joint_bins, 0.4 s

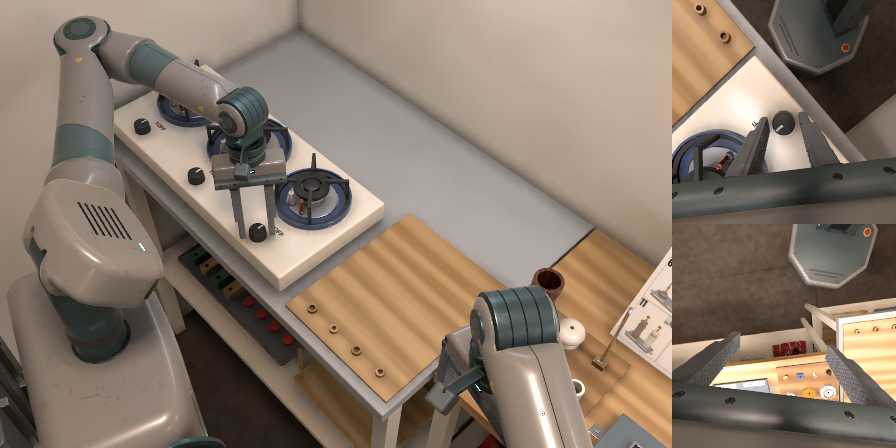R joints 125 54 -92 123 -58 100 -108, 431 -261 274, 0 0 -100, 0 100 0, 128. L joints 115 79 -111 141 -77 82 -47, 359 332 78, -5 -17 -98, -96 29 0, 45. Torso joints 646. Base. Camera 108 -522 1135, 28 58 -77, 90 -44 0

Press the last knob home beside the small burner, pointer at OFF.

128 128 128 128 128 128 128 255 137 126 137 126 143 138 130 139 128 128 128 128
